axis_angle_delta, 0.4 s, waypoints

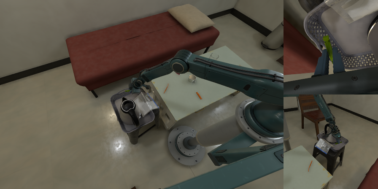R 544 345 153, 33 29 -90, -92 32 -23, 10. Camera 79 472 947, 43 -21 -88, -43 -90 0

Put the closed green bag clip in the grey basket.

position: 0.0 0.0 -3.1; gripper: 0.0
